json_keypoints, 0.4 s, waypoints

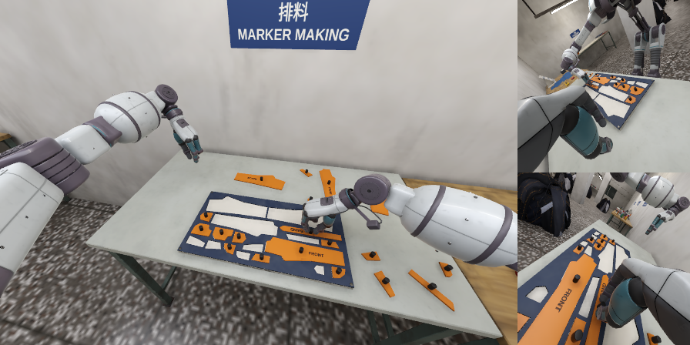R 620 -96 41, 0 5 -100, 7 100 5, 1, tips 22 41 153, 25 71 155, 9 55 81. L 785 424 174, -4 -6 -100, 43 90 -7, 13, tips 21 -35 154, 23 -81 155, 9 -54 92. Base. Camera 220 17 604, 76 15 -63, 20 -98 0
{"right": {"points": [620.6, -102.6, 160.8, 619.7, -106.8, 40.4, 621.2, -85.4, 41.6], "thumb": [21.9, 41.3, 153.4], "index": [24.6, 71.0, 154.7], "middle": [9.0, 55.2, 81.2]}, "left": {"points": [789.9, 431.5, 294.1, 792.4, 438.5, 173.2, 778.4, 409.0, 175.6], "thumb": [21.0, -34.6, 153.5], "index": [23.3, -81.2, 154.9], "middle": [8.9, -54.2, 92.5]}, "base": [0.0, 0.0, 0.000]}

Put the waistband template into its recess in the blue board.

{"right": {"points": [620.5, -102.6, 160.3, 619.6, -108.2, 39.8, 621.3, -84.1, 41.1], "thumb": [21.8, 40.1, 153.2], "index": [24.1, 73.2, 155.2], "middle": [9.0, 54.7, 81.4]}, "left": {"points": [789.8, 431.7, 293.9, 792.3, 438.7, 173.0, 778.4, 409.2, 175.4], "thumb": [21.0, -34.7, 153.5], "index": [23.2, -81.1, 154.9], "middle": [8.1, -54.3, 92.1]}, "base": [-0.1, 0.0, 0.000]}
